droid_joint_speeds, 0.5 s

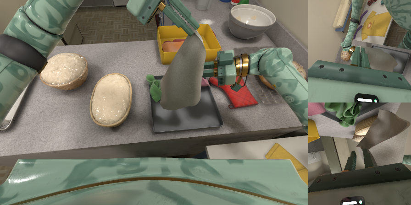R joints 25 49 -24 112 123 -67 -34, 432 -142 204, 20 91 -37, -98 21 -1, 21. L joints 78 15 -51 95 143 -94 108, 371 -74 396, -39 -77 -51, -20 61 -77, 3. Torso joints 429. Base. Head 0 60. Camera 105 0 549, 50 0 -87, 0 -100 0

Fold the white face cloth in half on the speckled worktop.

[0.00, 0.00, 0.00, 0.00, 0.00, 0.00, 0.00, 0.81, 0.00, 0.00, 0.00, 0.00, 0.00, 0.00, 0.00, 0.95, 0.000, 0.000, 0.000, 0.000, 0.00, 0.00]
